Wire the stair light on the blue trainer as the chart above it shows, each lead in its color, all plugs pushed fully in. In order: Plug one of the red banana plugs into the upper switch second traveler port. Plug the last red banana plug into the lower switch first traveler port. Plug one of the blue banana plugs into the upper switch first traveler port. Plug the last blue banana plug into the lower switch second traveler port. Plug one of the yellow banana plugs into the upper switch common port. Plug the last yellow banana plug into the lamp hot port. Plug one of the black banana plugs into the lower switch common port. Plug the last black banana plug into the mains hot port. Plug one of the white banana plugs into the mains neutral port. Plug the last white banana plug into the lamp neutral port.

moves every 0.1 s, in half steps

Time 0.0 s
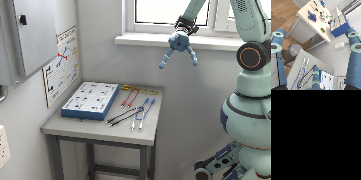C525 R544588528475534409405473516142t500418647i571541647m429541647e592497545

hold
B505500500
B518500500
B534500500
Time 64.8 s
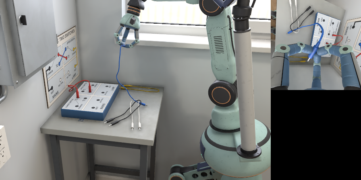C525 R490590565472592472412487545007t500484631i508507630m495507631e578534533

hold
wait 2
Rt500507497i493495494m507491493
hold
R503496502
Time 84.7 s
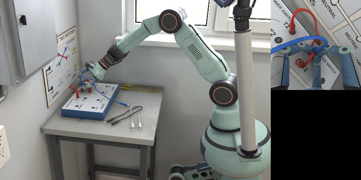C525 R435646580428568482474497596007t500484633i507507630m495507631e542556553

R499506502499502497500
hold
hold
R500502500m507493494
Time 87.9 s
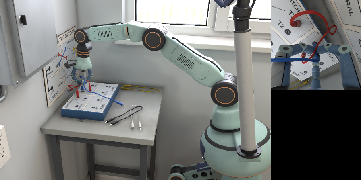C525 R437643580490599498473499596007t500488633i509506633m490506633e524575552

Rt500500499i499499499m501500500
R500504500t500504497i494496495m506497496
R500508500
R500512500
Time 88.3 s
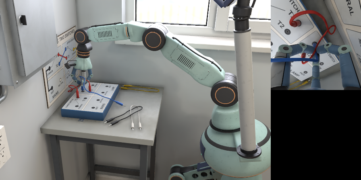C525 R437643580490599498473499596006t500488632i509505633m491506633e524575552

R499516502t500505498i493496496m506496496
R499520502t500506497i492496495m507496495
R500526500i491495494m508495495
R500528500
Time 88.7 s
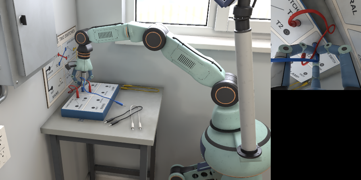C525 R437645580489599498473499596006t500488632i509505633m490506633e525575552

R497526501t500507497m509495494
Ri490494493m510494493
R497522501t500508496i489494493
Ri488493492m511493492
hold
R497520501t500510495i487492491m513493491
R500510500
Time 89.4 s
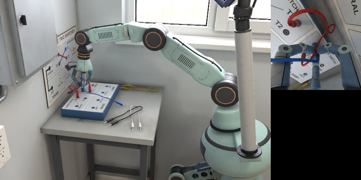C525 R437645580489599498473499596006t500488632i509505633m490506632e524575552

R500500500t500511494i486492490m514492490
R500498500i485491489m514491489
R500498500
R500498500t500504498i494496496m506496496
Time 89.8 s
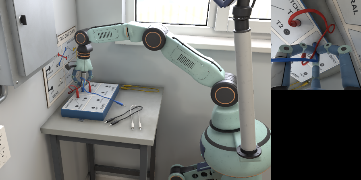C525 R437645580490599498473499596006t500488633i509505634m491505633e525575552

R500498500t500486508i512506506m489506506
Rt500475510i525514510m475514510
Ri529517510m472516510
Rt500482503i520512505m481511505
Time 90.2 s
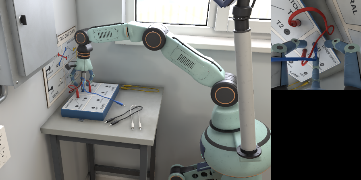C525 R437645580490599498473499596047t500468642i527516643m472516642e525575552

Rt500488501i509505501
Rt500492499i502501500
Rt500498499
Rt500501500
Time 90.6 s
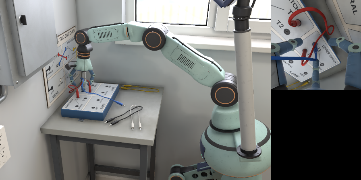C525 R437645580490599498473500596067t500458642i536521644m464520643e525575552

Rt500501501
R500498500
R500494500
R503488502
R506480506501500503500
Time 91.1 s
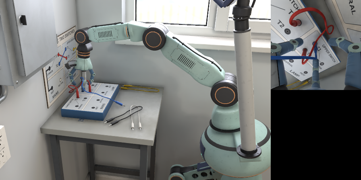C525 R437643580490599498473499596067t500458643i536521644m464520643e525574552

R513470513504500509500
R524462522506502516500
R535454531509502520500
R539450539511502524500
